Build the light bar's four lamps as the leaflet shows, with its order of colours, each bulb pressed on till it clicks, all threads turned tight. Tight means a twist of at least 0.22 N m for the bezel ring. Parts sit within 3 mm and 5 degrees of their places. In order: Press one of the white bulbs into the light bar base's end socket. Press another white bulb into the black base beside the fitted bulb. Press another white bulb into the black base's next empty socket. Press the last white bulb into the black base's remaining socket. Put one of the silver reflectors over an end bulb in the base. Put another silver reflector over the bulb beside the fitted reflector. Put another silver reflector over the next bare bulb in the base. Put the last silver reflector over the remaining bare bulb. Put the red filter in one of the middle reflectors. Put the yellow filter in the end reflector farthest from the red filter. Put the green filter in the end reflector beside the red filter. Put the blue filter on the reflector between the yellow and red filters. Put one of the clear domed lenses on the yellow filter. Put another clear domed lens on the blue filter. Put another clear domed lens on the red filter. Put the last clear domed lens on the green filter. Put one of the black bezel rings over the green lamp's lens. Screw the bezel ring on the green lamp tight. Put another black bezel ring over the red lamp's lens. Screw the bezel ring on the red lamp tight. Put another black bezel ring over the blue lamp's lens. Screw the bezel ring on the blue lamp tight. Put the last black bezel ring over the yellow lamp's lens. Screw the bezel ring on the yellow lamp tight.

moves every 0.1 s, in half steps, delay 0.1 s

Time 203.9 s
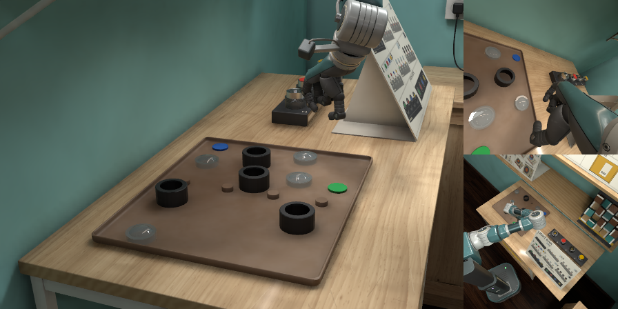C523 R543600523509600502449503586028t516517607i516577607m506543574r490540566l479539559e572513571

R506508465496462502500
R505508467496462502500
R507508471498462501500
R505506472499462503500e502500504
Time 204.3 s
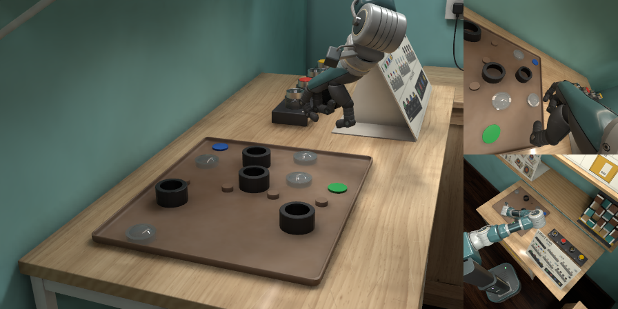C523 R543602517508600502427504568028t516517607i516577607m506543574r490540566l479539559e570514570

R504506474499462503500e504500505
R504508474498462501500
R506510478498462501500
R506508478498462501500
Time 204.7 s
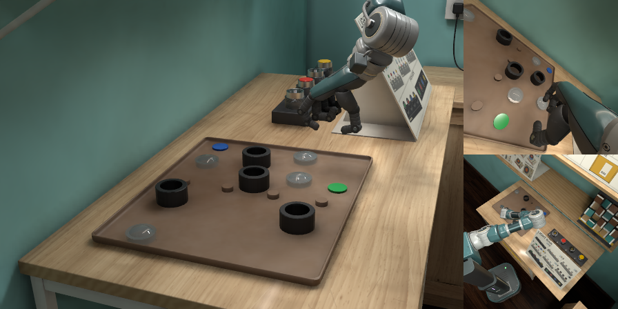C523 R544604512506600503411504546028t516517607i516577607m506543574r490540566l479539559e571514570

R504508479498462501500
R504508479498462501500
R504510479496462502500
R504510479496462502500
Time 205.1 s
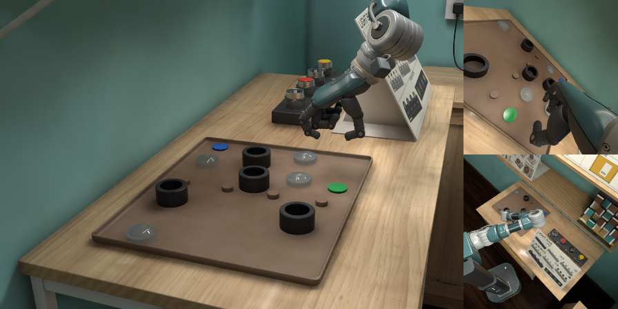C523 R544606507505600503402504520028t516517607i516577607m506543574r490540566l479539559e572512571

R505512481498462501500
R505512481499462503500
R505514481499462503500
R505514481498462501500
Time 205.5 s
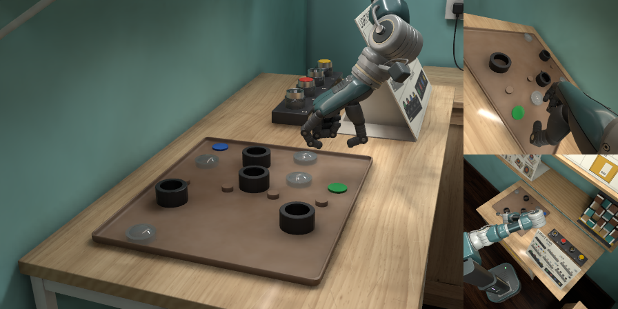C523 R545609503503600503400503492028t516517607i516577607m506543574r490540566l479539559e572510571

R503516481498462501500
R504518483498462501500
R504520485498462501500
R504520485496462502500
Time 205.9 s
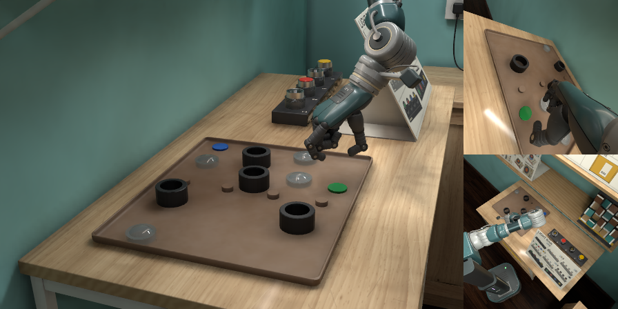C523 R545613500502600503406502465028t516517607i516577607m506543574r490540566l479539559e572509570

R502520488496462502500
R502520490498462501500
R502520495498464501500
R502518495498464501500
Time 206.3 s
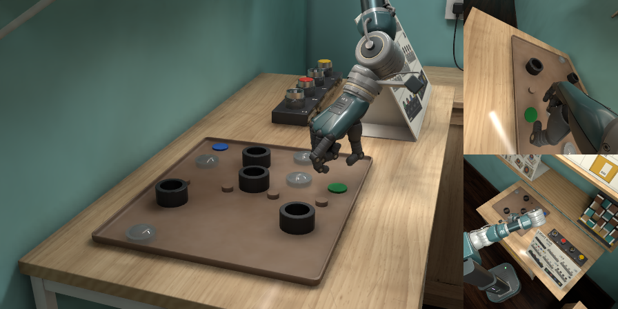C523 R545617498500600501419501441028t516517607i516577607m506543574r490540566l479539559e571509570

R503516497498470501500
R503514497498478501500
hold
R501502497500496500500
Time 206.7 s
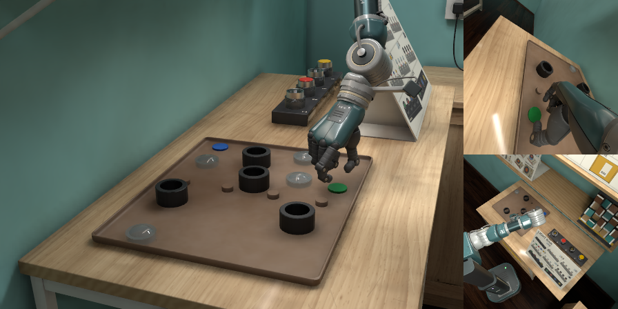C523 R545620498500600500430500428028t516517607i516577607m506543574r490540566l479539559e571510570

hold
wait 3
R501500502
R502500504
hold
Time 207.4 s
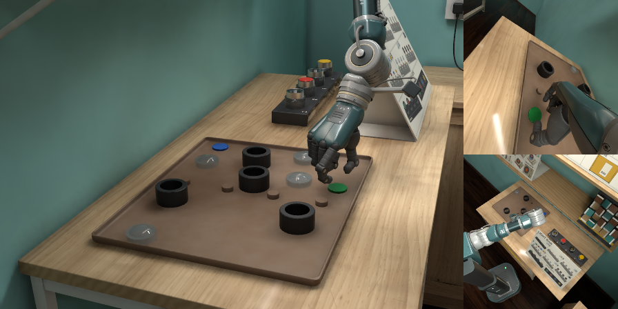C523 R545620498500600500431500428028t516517607i516577607m506543574r490540566l479539559e571510570

hold
hold
R502508499
R500516500
R500522500
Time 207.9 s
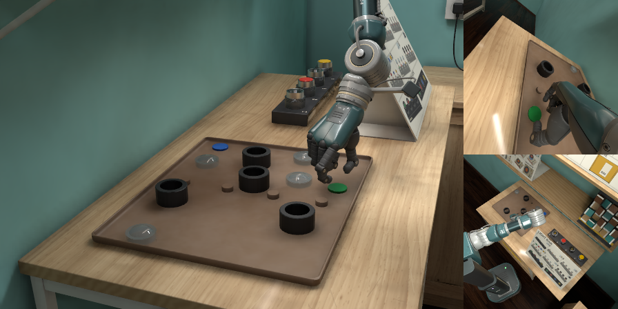C523 R545622498500600500431500428028t516517607i516577607m506543574r490540566l479539559e570511570

R502524499
R502522499
R502518499
R502510499
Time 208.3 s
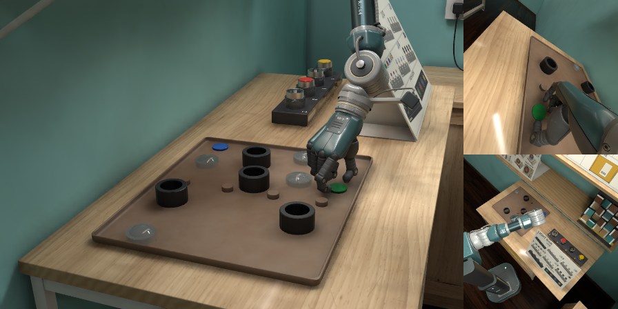C523 R545626498500600500431500428028t516517607i516577607m506543574r490540566l479539559e568515569

hold
hold
Rt501505500i501495501
hold
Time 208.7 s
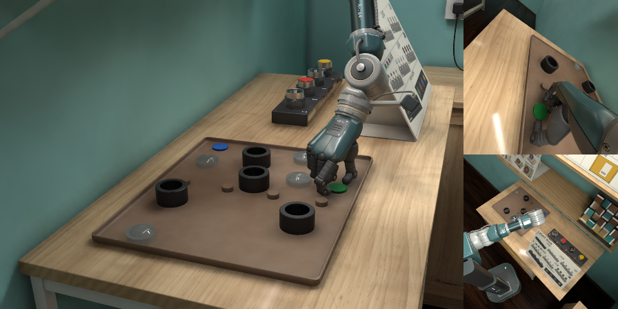C523 R545627498500600500431500428027t516518606i516576607m506543574r490540566l479539559e568515569

hold
Ri500495500
Rt500501500i500495500
Rt500501500
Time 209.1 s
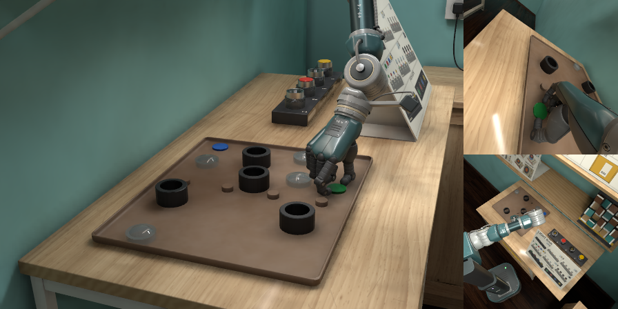C523 R545627498500600500431500428020t517523606i517572607m506543574r490540566l479539559e568515569

Rt499496500i500495500
hold
Rt500502500i500498500
Rt501507499i501497499m500500497r500500498l500501498
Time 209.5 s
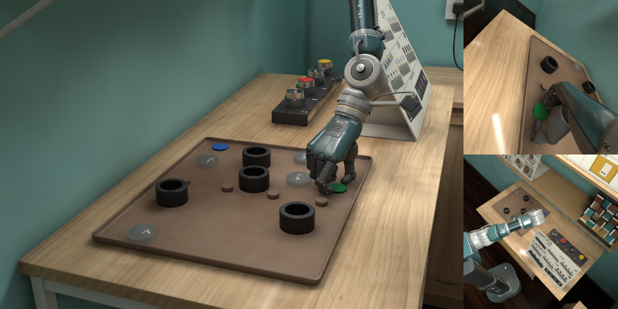C523 R545627498500600500431500428021t516520606i517568607m506543574r490540566l479539559e568515568

Rt501510498i501494498r500500497
Rt501507498m500500497l501500497
Rt501508498i501492498m500500497r500500497l501500498
Rm500500497r500500497l500500498
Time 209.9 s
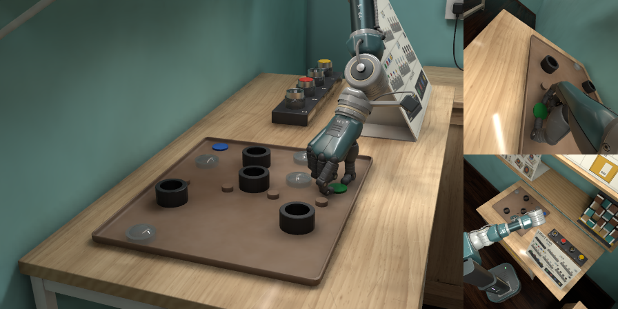C523 R545627498500600500431500428018t517523606i517569607m506543570r491540563l479540556e568515569

R502502499i501493498m500500497r500500497l500500498
hold
Rm500500497r500500497l500501498
R502498499
R502492499m500500497l500501498
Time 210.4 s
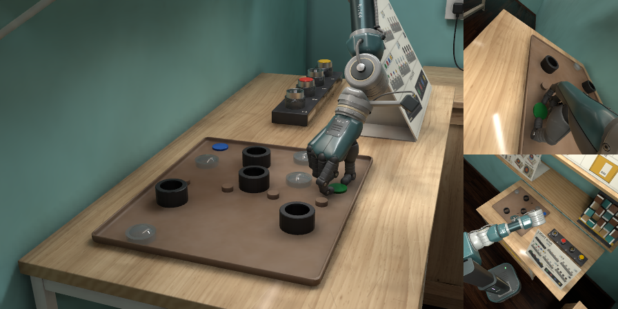C523 R545627498500600500431500428018t517523606i517569607m506544566r491540559l479540553e568515569

R502484499501506502500i501492497m500501498r499501498l500501498
R501478502501514502500
R498476510500522500500
R495476518500530500500m500501499r500502499
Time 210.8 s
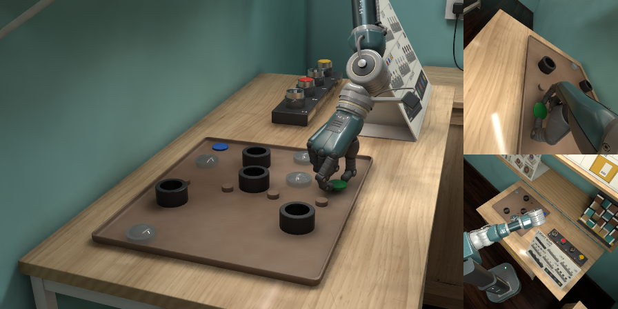C523 R545624499500600500426500433018t517524607i517569608m506544564r490541557l478541551e570512570

R488476527500536500500
R485476535500538500500
R481476546500538500500e527480517
R478478551500538500500e529482518
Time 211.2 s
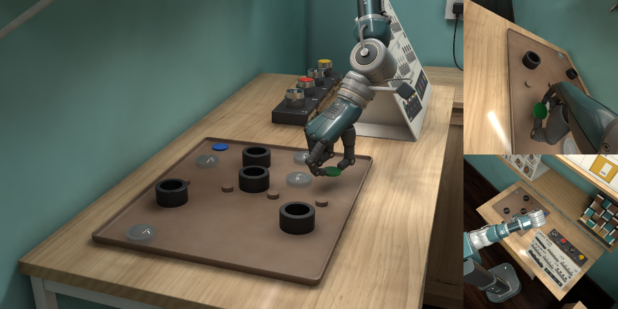C523 R542619505500600500412500453019t517524607i517569608m506545563r490542556l478542551e574509572

R476480554500538500500
R476484554500538500500
R476486554501538502500
R476486556501538502500
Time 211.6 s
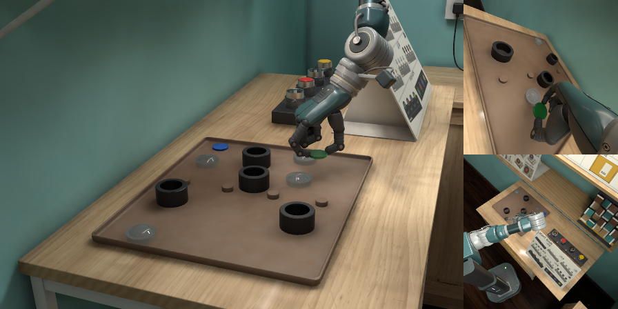C523 R537615517500600500402500479019t517524607i517569608m506545563r490542556l478542551e579505575

R476486556500538500500
R478486555500538500500
R481488556500538500500
R482488558500538500500
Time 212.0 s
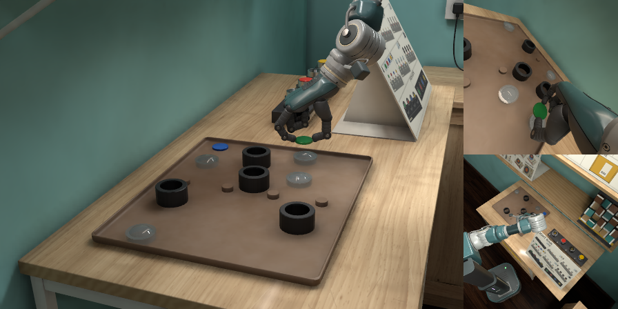C523 R532612528500600500400500507019t517524607i517569608m506545563r490542556l478542551e583502576

R484488559502538499500
R488486558502538499500
R491486559502538499500
R493486560500538500500
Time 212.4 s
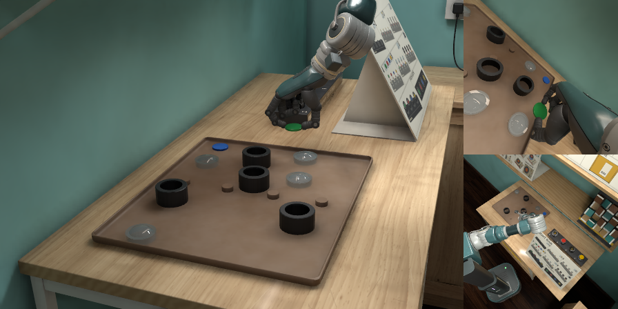C523 R528610541500600500406500534019t517524607i517569608m506545563r490542556l478542551e586499577

R496486561501538502500
R498488560501538502500t499507498r500501500
R500488561500538500500
R502486560500538500500
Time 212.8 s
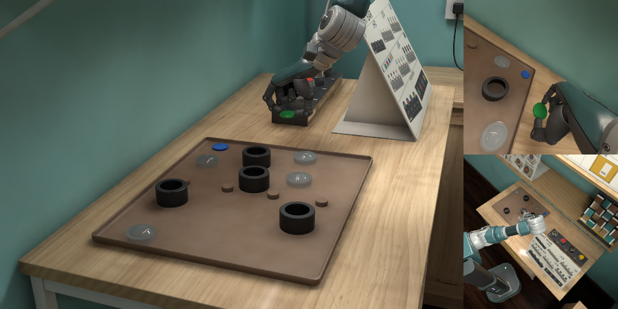C523 R527607554500600500419500558019t516524607i517569608m506545563r490543556l478542551e589497578

R507486560502536499500
R510488559502536499500
R512488558500538500500
R513488560500538500500
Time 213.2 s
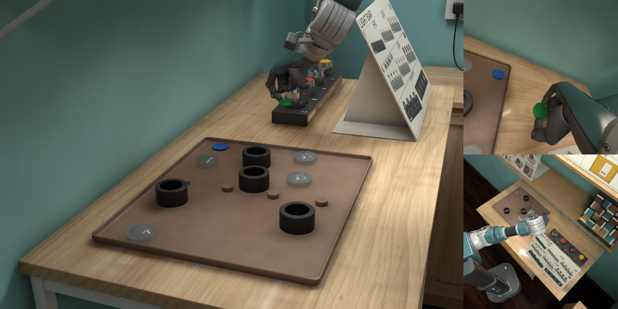C523 R528605567500600500437500578019t516524607i517569608m506545563r490543556l478542551e592495578

R515488559500538500500
R517488558502538499500
R517490558502538499500
R517492558500538500500
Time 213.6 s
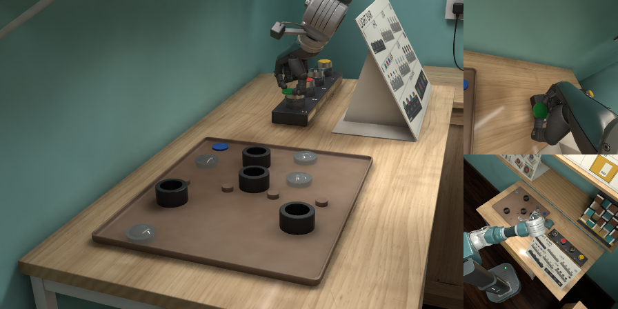C523 R531603579500600500461500592019t516524607i517569608m506545563r490543556l478542551e594493579

R517494558500538500500
R516496556500538500500
R513502549502538499500
R510508539502538499500
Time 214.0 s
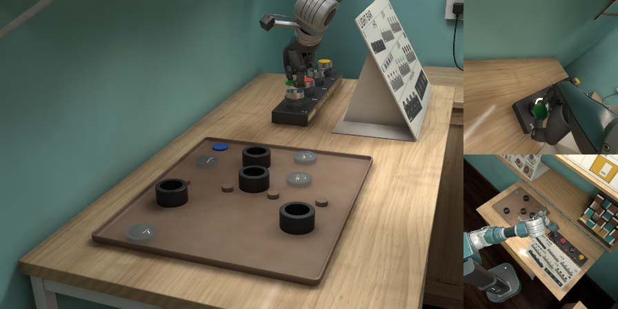C523 R534602592500600500488500599019t516524607i517569608m506545563r490543556l478542551e594494579

R507512527500532500500
R505514515500526500500
R505512507502516499500
R503506501502508499500
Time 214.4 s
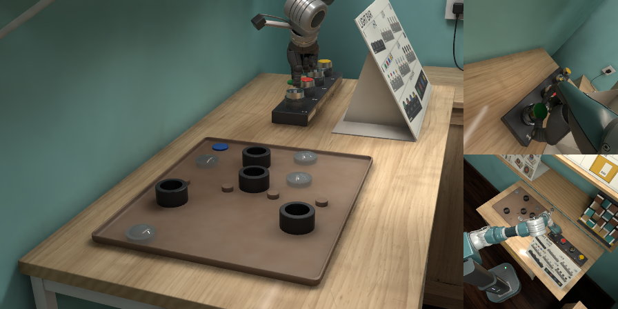C523 R535604597500600500510500600019t516524607i517569608m506545563r490543556l478542551e591496579

hold
hold
hold
R500504496502500514500i501493497e509506507
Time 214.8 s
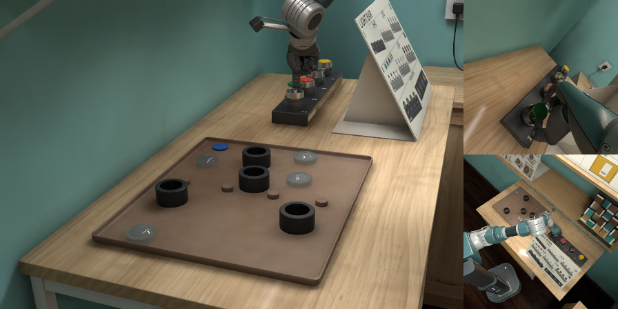C523 R535605598500600500511500599019t516524607i517569608m506545563r490543556l478542551e591497579

R501508493503500527500t500506498i501494498
R503510492502500525500t500505498
R502508495503500516500
R501508497i501495498
